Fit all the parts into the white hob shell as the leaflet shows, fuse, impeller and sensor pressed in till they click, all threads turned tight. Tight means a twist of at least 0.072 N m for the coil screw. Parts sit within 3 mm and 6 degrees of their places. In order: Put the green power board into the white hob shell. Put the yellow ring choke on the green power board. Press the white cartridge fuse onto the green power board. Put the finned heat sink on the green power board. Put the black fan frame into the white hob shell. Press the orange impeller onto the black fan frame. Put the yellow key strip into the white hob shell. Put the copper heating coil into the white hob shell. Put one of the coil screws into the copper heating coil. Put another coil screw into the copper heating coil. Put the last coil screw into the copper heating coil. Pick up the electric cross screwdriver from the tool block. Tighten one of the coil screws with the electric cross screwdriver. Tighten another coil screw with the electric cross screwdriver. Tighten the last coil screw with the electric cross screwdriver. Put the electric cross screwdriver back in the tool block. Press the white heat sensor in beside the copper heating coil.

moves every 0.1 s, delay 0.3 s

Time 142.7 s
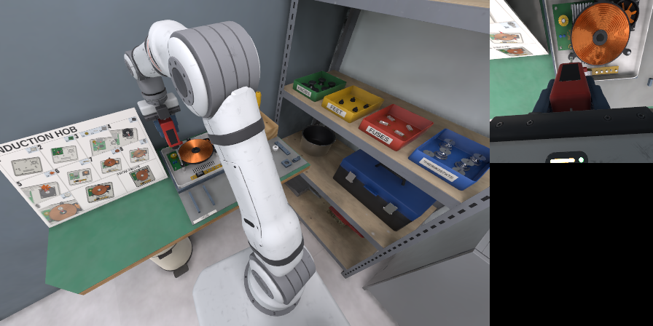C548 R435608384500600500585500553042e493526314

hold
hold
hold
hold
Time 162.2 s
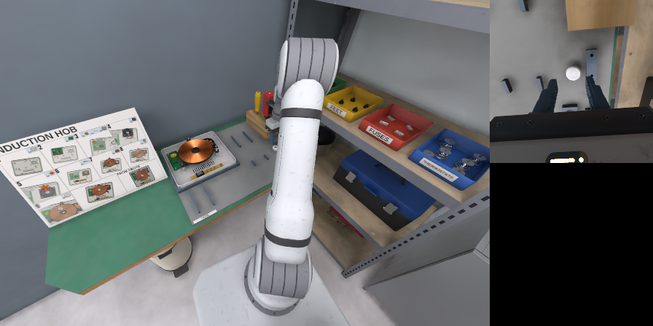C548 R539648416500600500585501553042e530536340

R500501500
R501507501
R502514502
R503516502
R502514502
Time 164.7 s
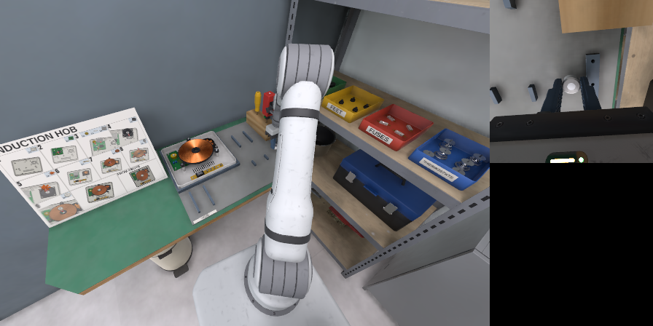C548 R540654417500600500585500553026e531538343

R449486493500500500500
R444496492
R443499492
R443500492
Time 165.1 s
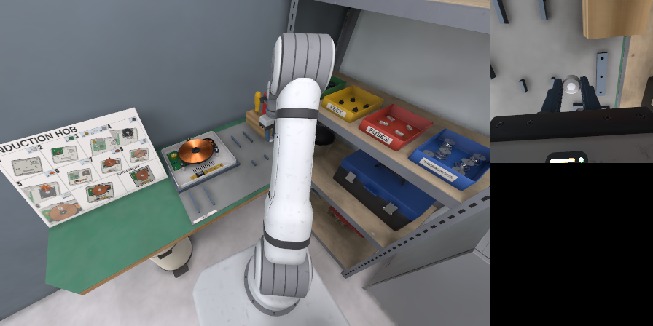C548 R529641415500600500585500553026e526533337

R443500492
R443500492
R443500492500500500500
R443500492
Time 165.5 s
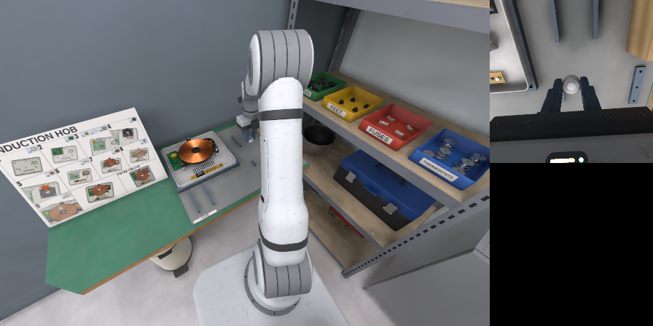C548 R505640412500600500585500553026e516531334

R444500492
R444500492
R444500492
R445500493
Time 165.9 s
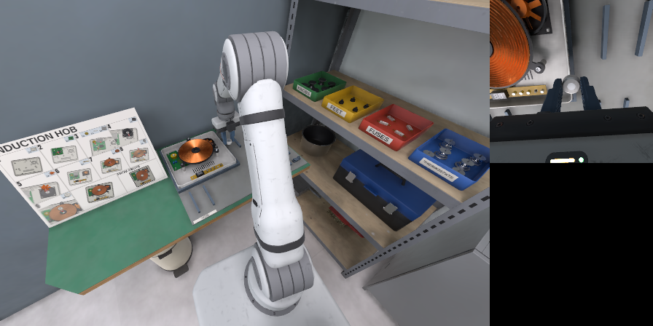C548 R481640409501600500585500553026e505532333

R449501493
R463506495
R479510497
R492508499
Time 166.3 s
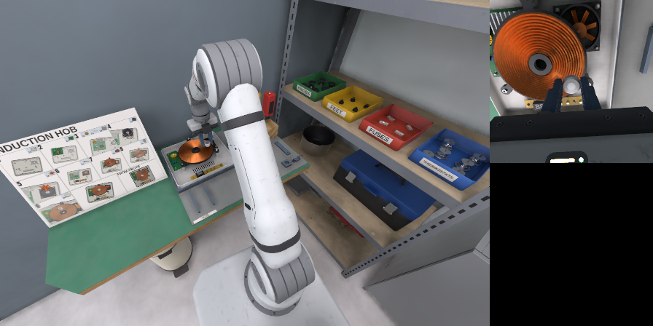C548 R458640405500600500585500553026e494535333

hold
hold
hold
hold
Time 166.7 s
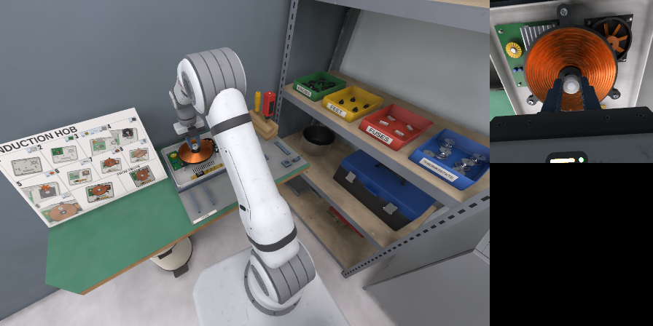C548 R447644404500600500585500553026e489539334

hold
R500500500
R500502500
R499504500
R500505500
R500505500
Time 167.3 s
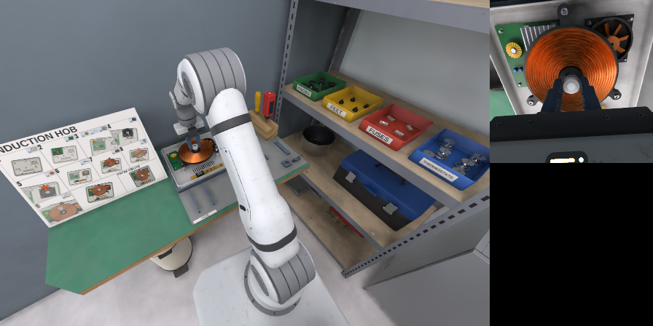C548 R447644404500600500585500553026e489539335

R500505500
R500505500
R500505500
R500504499
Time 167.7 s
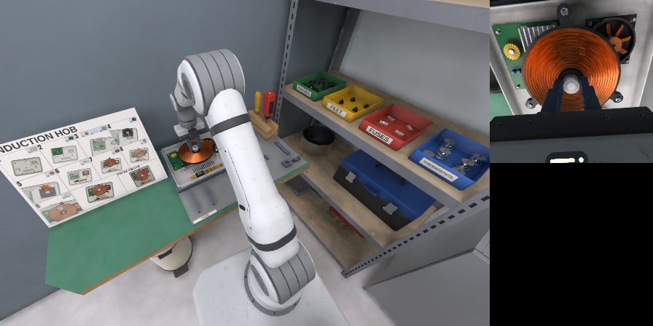C548 R446646404500600500585500553026e488539335

hold
R500500500
hold
hold
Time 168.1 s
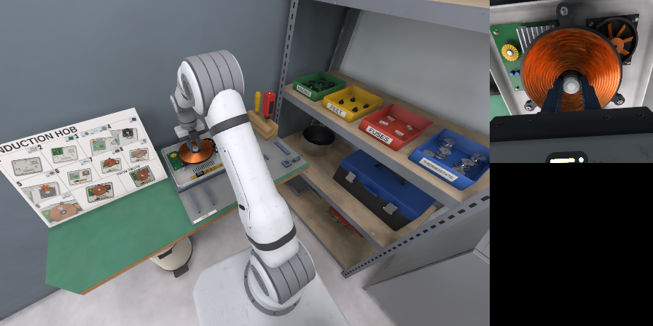C548 R446647404500600500585500553026e488540336

hold
hold
hold
R500504500
R500507500
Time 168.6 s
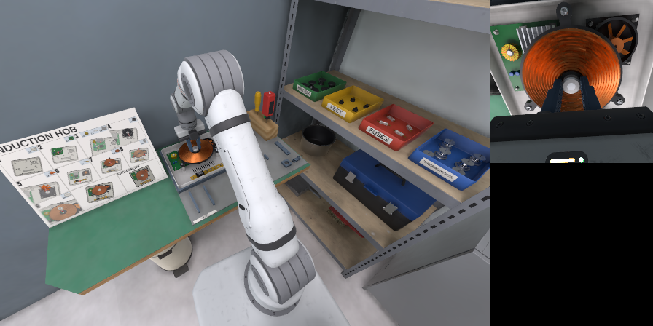C548 R446647404500600500585500553026e488540336

R500510499
R500512499
R500512500
R500511500
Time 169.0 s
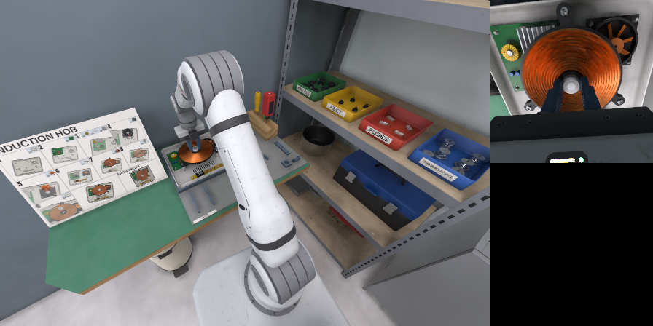C548 R446647404499600500585500553026e488540336

R500506500
R500502500
R500500500500500500500
R500498500
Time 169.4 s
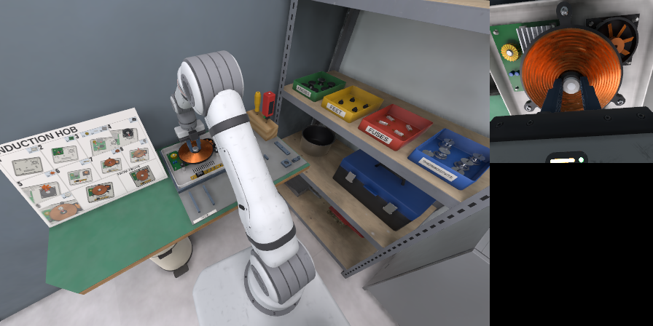C548 R446648404499600500585500553026e487540337

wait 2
R500499500
R500500500500500500510
R500500500500500500508
hold
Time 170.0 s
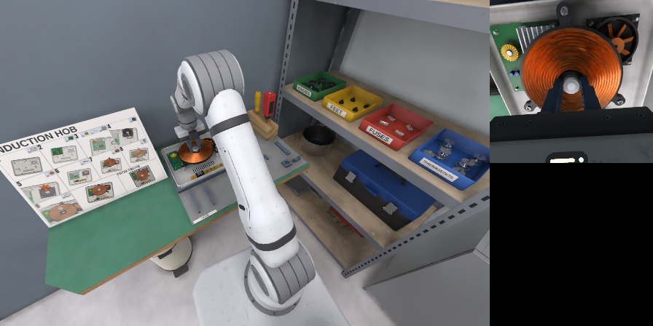C548 R446647404500600500585500553026e488540336

hold
hold
R500498500
R500495500
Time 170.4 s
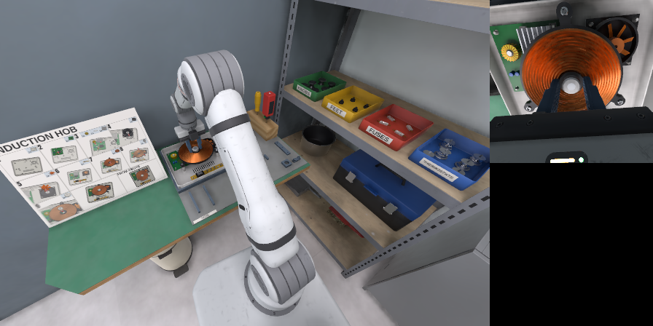C548 R446647404500600500585500553034e488540336

R500492500
R501492499
hold
R500498500
hold
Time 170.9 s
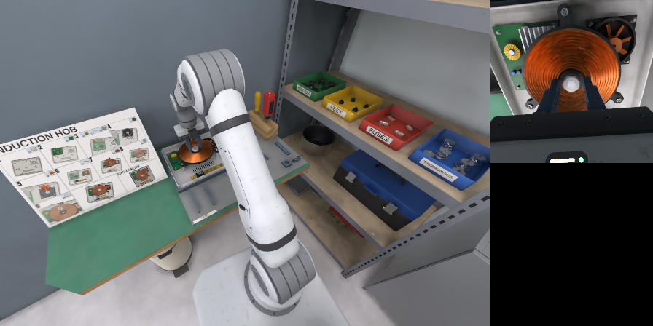C548 R446645404500600500585500553034e488539335

R500500500
hold
hold
R500490500
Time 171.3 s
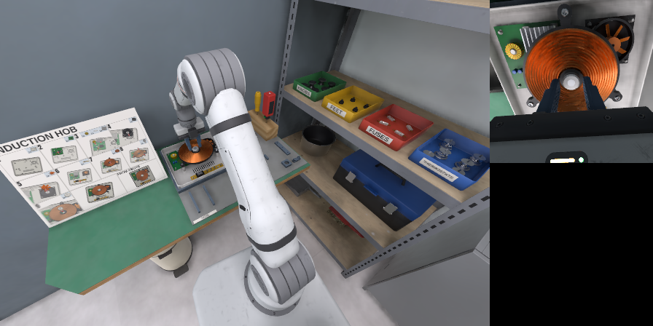C548 R446644404500600500585500553034e489539335

R501479499
R505468496
R509463492500500500526
R513461488
R515465486
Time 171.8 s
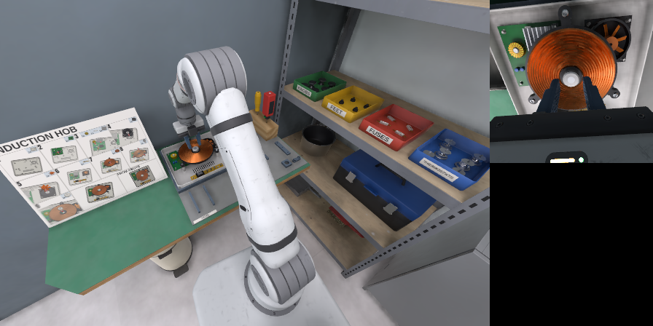C548 R447640404500600500585500553034e489537333

R513473488
R510482491
R505491495
hold
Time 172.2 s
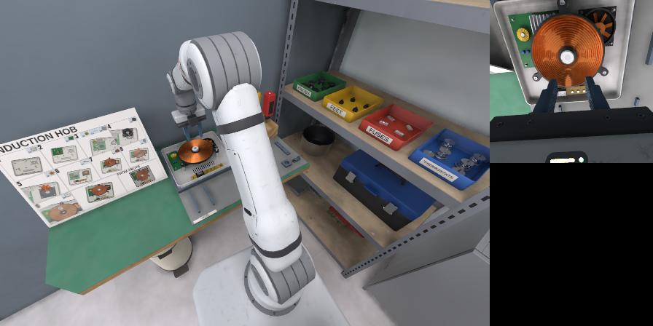C548 R451625399499600500585500553046e495530325

hold
hold
hold
hold
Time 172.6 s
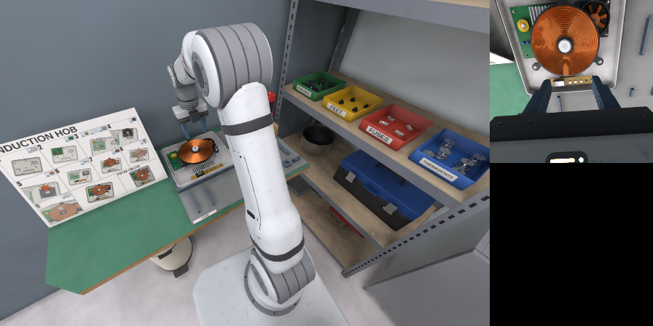C548 R454620397499600500585500553060e498527321

hold
hold
hold
hold
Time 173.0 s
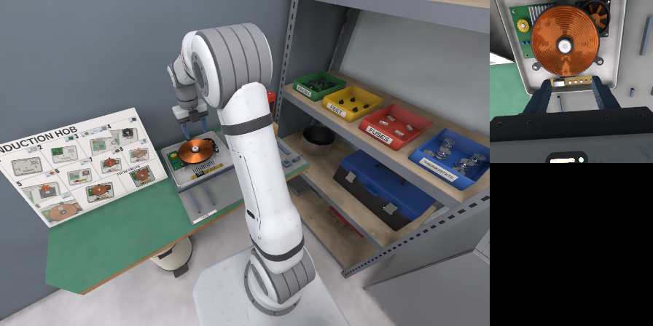C548 R454620397500600500585500553060e498527322

hold
hold
hold
hold
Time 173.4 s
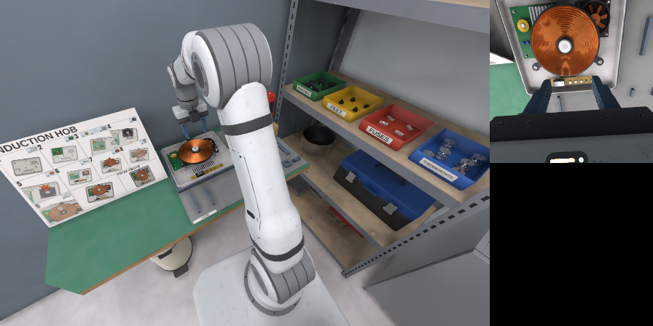C548 R454620397500600500585500553060e498527322

done
